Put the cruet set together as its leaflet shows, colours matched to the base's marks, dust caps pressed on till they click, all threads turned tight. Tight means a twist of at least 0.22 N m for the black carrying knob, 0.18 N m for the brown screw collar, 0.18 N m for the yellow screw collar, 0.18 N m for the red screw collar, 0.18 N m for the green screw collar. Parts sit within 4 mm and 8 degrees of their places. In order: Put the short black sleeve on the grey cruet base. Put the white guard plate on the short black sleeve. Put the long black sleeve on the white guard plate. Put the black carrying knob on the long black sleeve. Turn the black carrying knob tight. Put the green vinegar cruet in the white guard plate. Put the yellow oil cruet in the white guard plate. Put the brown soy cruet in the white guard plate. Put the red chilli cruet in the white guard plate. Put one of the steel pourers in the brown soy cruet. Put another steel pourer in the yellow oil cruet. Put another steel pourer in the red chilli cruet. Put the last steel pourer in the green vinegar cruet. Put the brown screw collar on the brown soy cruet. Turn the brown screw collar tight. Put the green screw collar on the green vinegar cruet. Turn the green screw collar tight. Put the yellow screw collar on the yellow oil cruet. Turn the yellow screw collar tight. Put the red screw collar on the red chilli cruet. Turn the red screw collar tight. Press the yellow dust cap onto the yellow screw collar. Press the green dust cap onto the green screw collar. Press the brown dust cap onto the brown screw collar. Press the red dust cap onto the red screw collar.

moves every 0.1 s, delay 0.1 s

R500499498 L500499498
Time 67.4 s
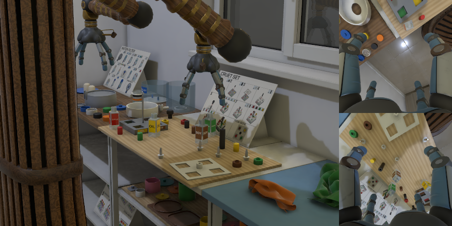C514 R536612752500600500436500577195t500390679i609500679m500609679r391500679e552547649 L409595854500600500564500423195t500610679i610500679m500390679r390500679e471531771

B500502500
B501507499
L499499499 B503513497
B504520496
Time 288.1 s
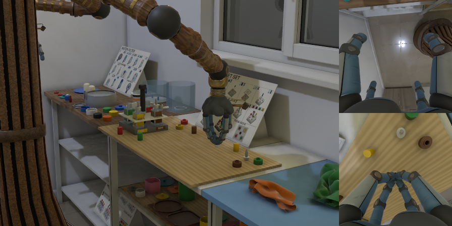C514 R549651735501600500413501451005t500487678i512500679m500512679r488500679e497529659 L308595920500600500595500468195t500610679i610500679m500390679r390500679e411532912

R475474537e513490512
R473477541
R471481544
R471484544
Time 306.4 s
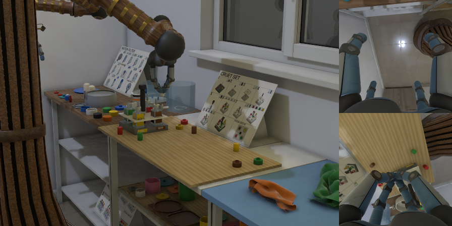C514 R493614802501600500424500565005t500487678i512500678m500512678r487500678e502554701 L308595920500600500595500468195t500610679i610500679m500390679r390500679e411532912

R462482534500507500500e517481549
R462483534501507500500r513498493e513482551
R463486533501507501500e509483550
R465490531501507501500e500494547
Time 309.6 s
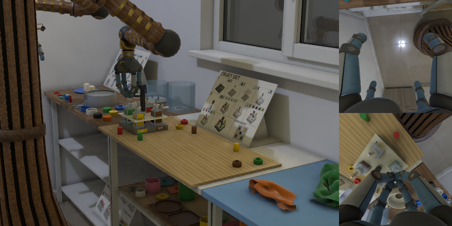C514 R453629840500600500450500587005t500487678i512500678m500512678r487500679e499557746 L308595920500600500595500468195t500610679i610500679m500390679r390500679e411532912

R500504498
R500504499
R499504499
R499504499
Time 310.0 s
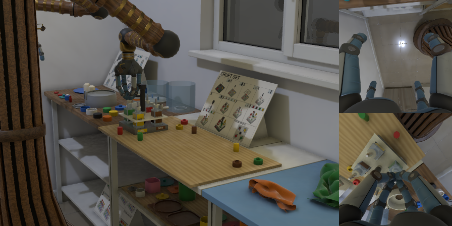C514 R453631840500600500450500587005t500487678i512500678m500512678r487500679e498558746 L308595920500600500595500468195t500610679i610500679m500390679r390500679e411532912

R499503498
R499503498
R500504499
R500504499
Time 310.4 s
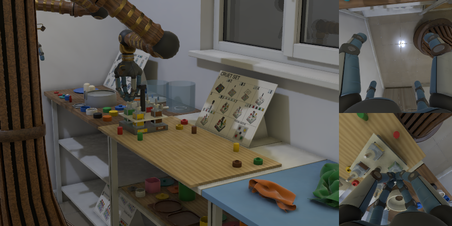C514 R453633840500600500450500587005t500487678i512500678m500512678r487500679e498558746 L308595920500600500595500468195t500610679i610500679m500390679r390500679e411532912

R500504499
R500503498
hold
hold
Rt500507496i491501495m499491495r510499494
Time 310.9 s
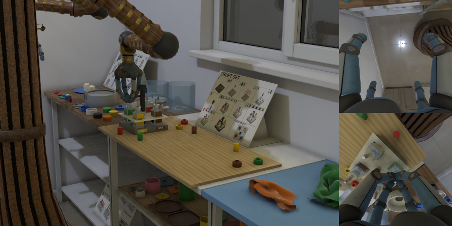C514 R453634840500600500450500587007t500486678i513500679m500513679r486500679e497559745 L308595920500600500595500468195t500610679i610500679m500390679r390500679e411532912

Rt500502499i497500499m500497499r503500499
Rt500499500i501500500m500501500r499500500
Rt500499500i501500500m500501500r499500500
Rt500498500i502500500m500502500r498500500
Rt500498500i502500500m500502500r498500500
Rt500494500i507500500m500507500r493500500
Rt500489500i512500500m500512500r486500500
Rt500484500i517500500m500516500r482500500
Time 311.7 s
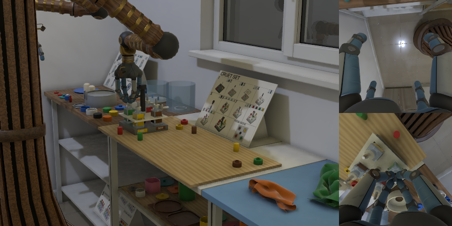C514 R453635840500600500450500587013t500483678i516500678m500516679r484500679e497559745 L308595920500600500595500468195t500610679i610500679m500390679r390500679e411532912

Rm500514500
Ri509500501
hold
hold
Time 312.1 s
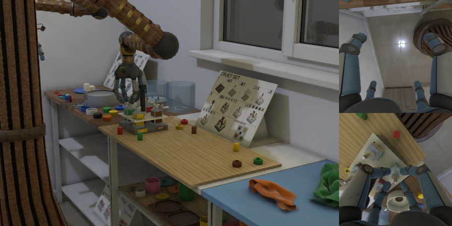C514 R453635840500600500450500587044t500468678i531500679m500531678r467500678e497559745 L308595920500600500595500468195t500610679i610500679m500390679r390500679e411532912

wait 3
R499498499
R499491499
R500481499
R500466499e509487505
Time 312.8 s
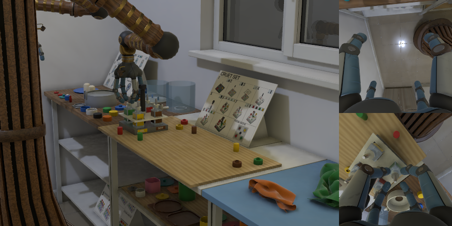C514 R453633840500600500450500587046t500467678i533500679m500533678r466500679e497559746 L308595920500600500595500468195t500610679i610500679m500390679r390500679e411532912

R500454498e512483507
R503452495e512483504
R505457491e512484500
R510464486e515480494
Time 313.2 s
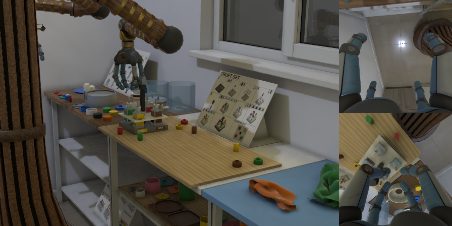C514 R453618840500600501450500587046t500467678i533500679m500533678r466500679e502553747 L308595920500600500595500468195t500610679i610500679m500390679r390500679e411532912

R515472481499499500500e522471488
R520481475e521474479
R524489470e514486468
R527497466e509494459
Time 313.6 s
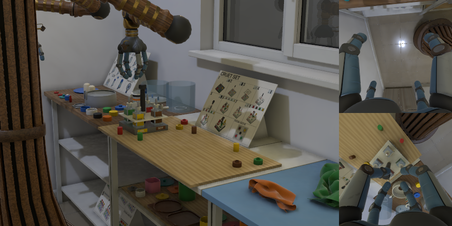C514 R460603832501600500450500586046t500467678i533500679m500533678r466500679e510542741 L308595920500600500595500468195t500610679i610500679m500390679r390500679e411532912

R530503463500499500500e507494454
R532509460e504495450
R532513459499499500500e501496449
R533515459e498495450
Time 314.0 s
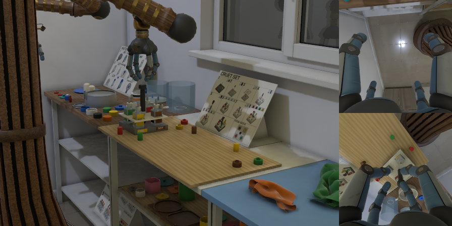C514 R473604816501600501449500586046t500467678i533500679m500533678r466500679e513540719 L308595920500600500595500468195t500610679i610500679m500390679r390500679e411532912

R534515460e496494451
R534515459e494493452
R533516459500499500500e492492454
R533516459e489494456
